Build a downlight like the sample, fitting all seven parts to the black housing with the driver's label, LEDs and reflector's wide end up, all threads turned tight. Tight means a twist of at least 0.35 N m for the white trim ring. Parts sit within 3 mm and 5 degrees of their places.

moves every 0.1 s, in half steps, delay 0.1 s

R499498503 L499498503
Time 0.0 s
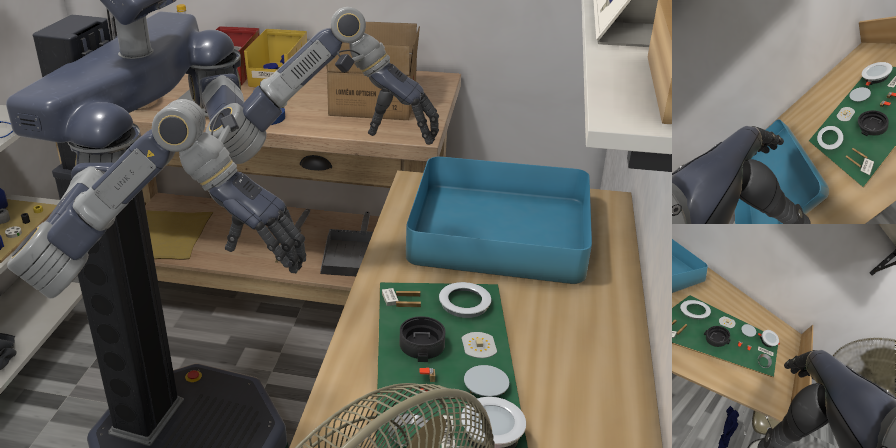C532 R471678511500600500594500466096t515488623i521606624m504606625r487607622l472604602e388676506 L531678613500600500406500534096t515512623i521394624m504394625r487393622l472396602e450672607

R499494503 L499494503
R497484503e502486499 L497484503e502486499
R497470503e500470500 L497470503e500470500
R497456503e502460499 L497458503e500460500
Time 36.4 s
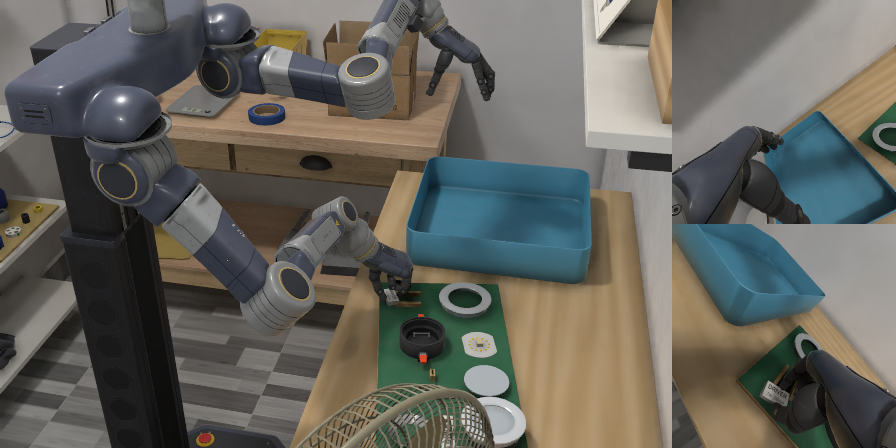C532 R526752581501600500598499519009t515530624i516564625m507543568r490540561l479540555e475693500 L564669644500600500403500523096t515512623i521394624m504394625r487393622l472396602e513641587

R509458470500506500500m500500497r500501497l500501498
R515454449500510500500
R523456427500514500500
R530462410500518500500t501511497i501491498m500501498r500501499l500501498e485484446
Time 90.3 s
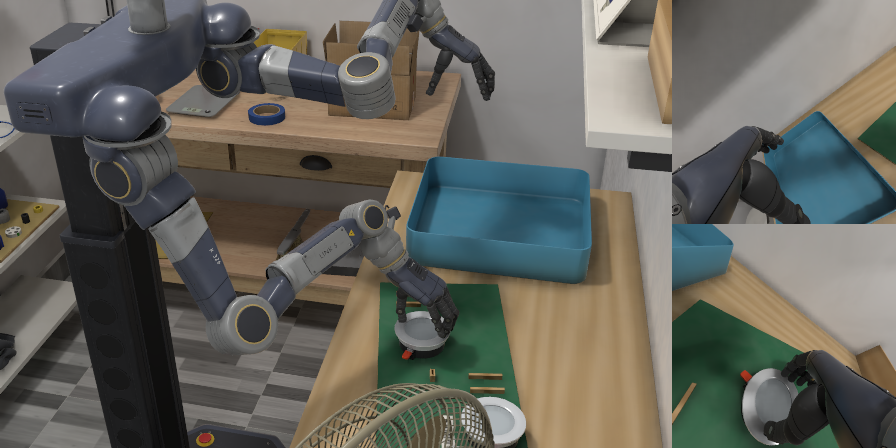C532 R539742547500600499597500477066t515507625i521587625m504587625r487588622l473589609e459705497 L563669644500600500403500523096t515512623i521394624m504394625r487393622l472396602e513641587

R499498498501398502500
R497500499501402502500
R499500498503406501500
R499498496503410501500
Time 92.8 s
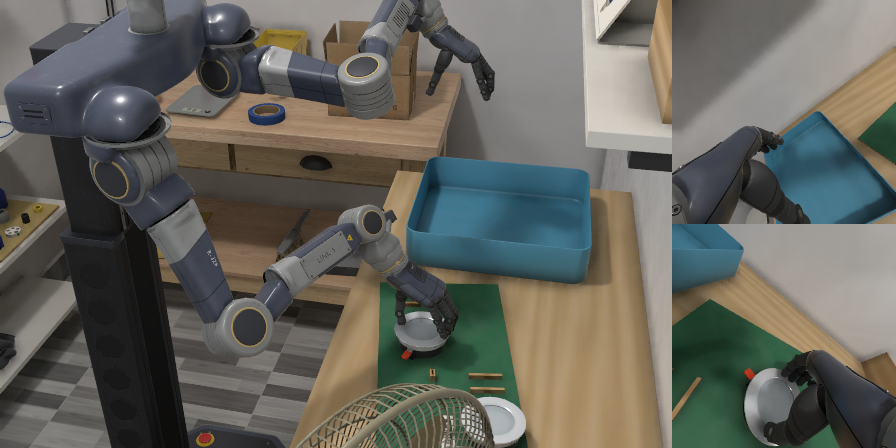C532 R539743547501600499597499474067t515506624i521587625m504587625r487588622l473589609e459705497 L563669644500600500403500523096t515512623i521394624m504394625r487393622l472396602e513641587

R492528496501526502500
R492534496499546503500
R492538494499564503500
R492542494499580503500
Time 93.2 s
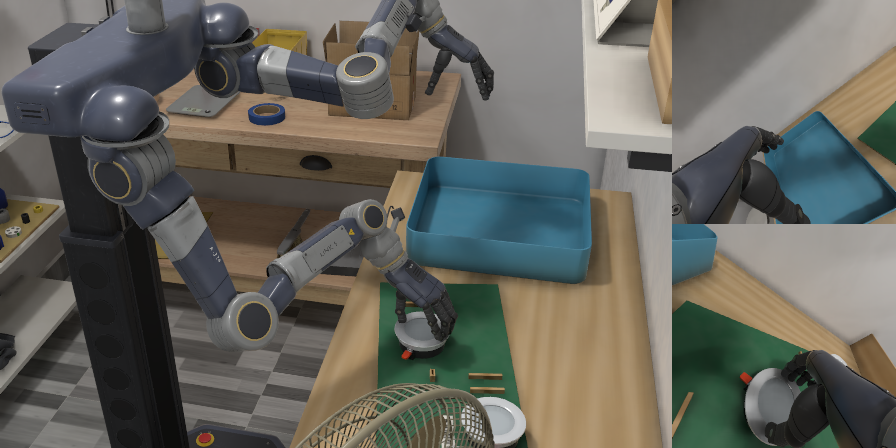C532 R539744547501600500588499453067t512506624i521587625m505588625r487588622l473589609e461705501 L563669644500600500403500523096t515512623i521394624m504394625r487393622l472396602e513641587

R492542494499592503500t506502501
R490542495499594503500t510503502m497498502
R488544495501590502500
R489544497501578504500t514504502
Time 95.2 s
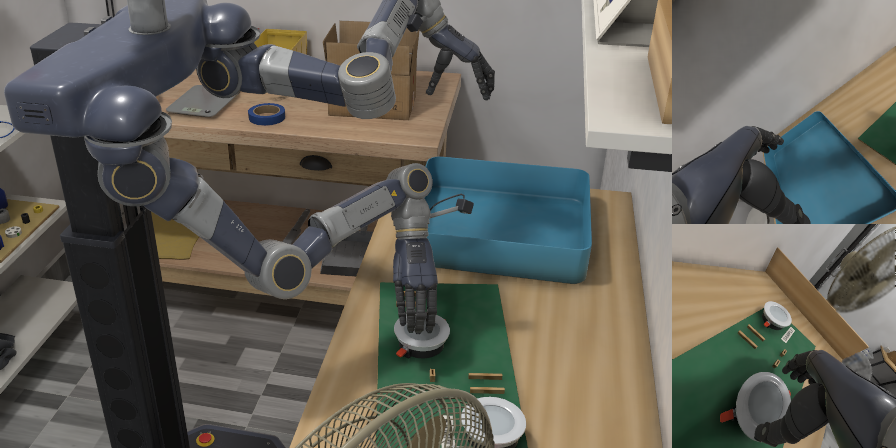C532 R538735546499600502506502400080t522499625i521594625m501595626r487595622l473594607e473699529 L563668644500600500403500523096t515512623i521394624m504394625r487393622l472396602e513641587

R489480487e470510552
R481476481e470510537
R462470462499502498500e453520538
R444468443499504498500e441524538
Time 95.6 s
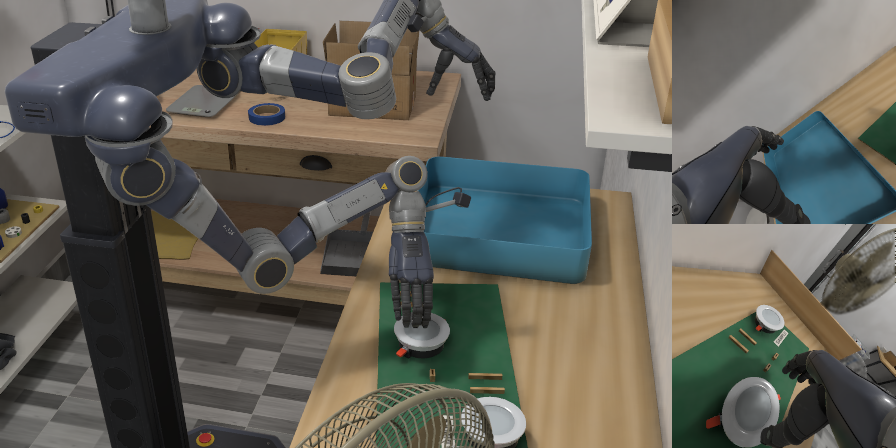C532 R534730543499600502506502400080t516499625i521594625m504594625r487595622l473594607e465702541 L564669644500600500403500523096t515512623i521394624m504394625r487393622l472396602e513641587

R431466430498504501500e440522530
R428466427498504501500e446518522
R434470433498506501500e458514514
R446476444e471510509
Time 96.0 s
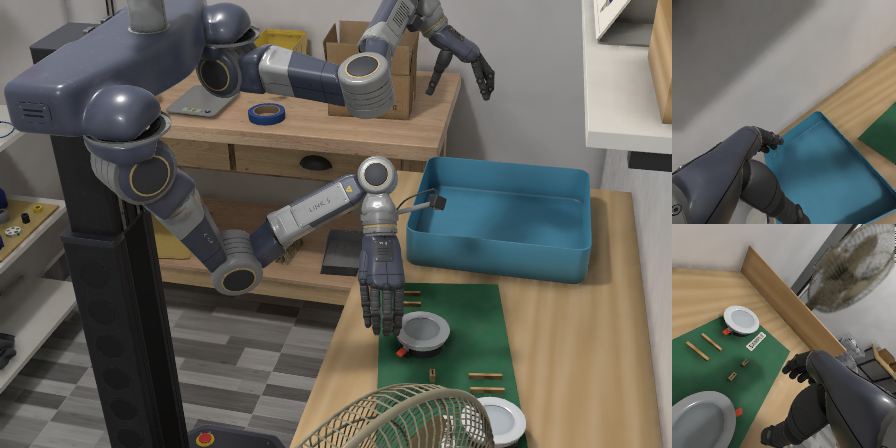C532 R520722528500600501502501400080t515499625i521594625m504594625r487595622l473594607e452708547 L563669644500600500403500523096t515512623i521394624m504394625r487393622l472396602e513641587

R462482460e480504509
R475488474e489500512
R486494488500502500500e494498508
hold
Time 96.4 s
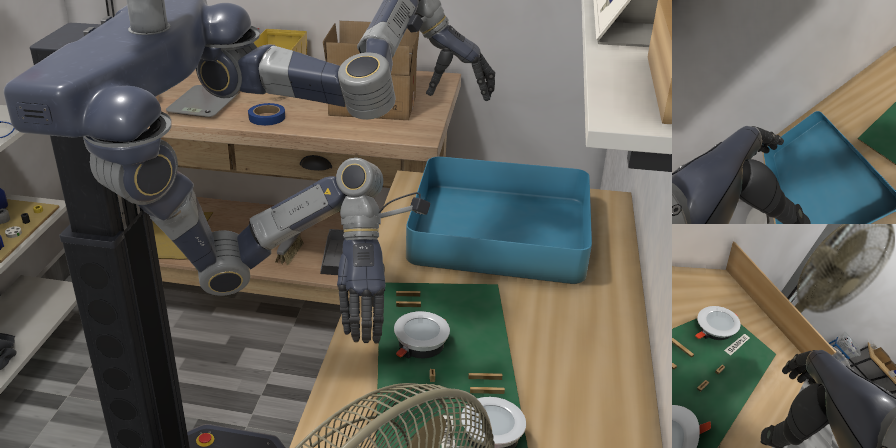C532 R513719520499600501501501400080t515499625i521594625m504594625r487595622l473594607e447709549 L564669644500600500403500524096t515512623i521394624m504394625r487393622l472396602e513641587

hold
hold
hold
hold
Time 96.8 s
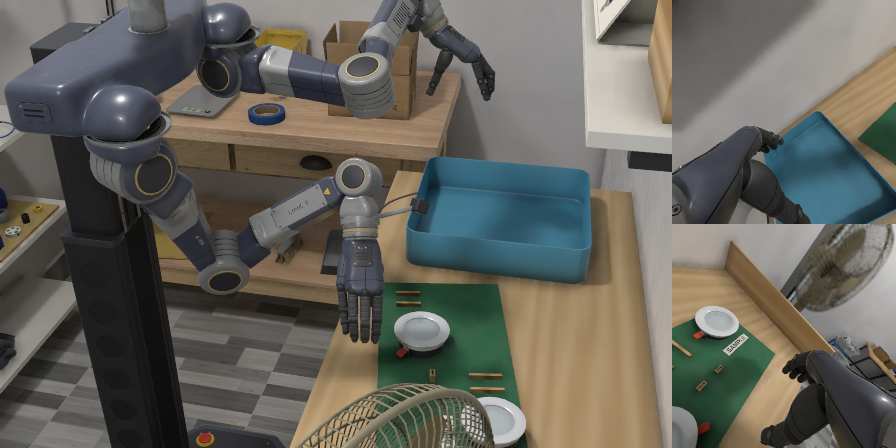C532 R513719520499600501500501400080t515499625i521594625m504594625r487595622l473594607e446709549 L564669644500600500403500523096t515512623i521394624m504394625r487393622l472396602e513641587

hold
hold
hold
hold
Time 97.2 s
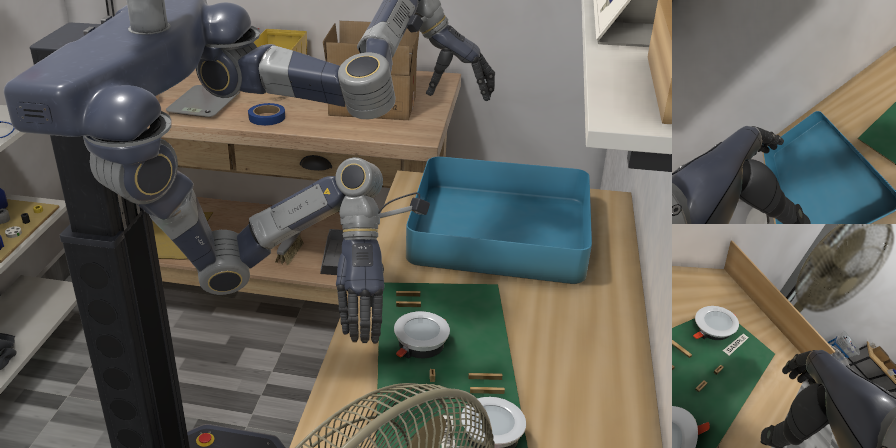C532 R513719520499600501500501400080t515499625i521594625m504594625r487595622l473594607e446709549 L563669644500600500403500523096t515512623i521394624m504394625r487393622l472396602e513641587

hold
hold
hold
hold
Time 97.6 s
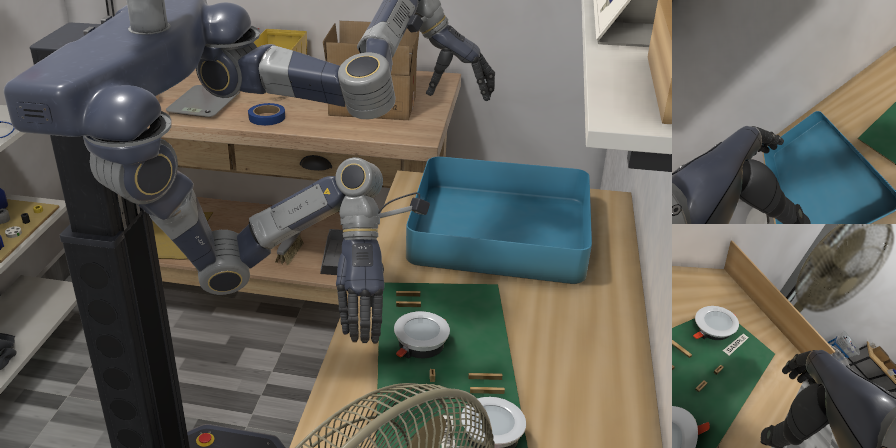C532 R513719520499600501500501400080t515499625i521594625m504594625r487595622l473594607e446709549 L563669644500600500403500523096t515512623i521394624m504394625r487393622l472396602e513641587

done
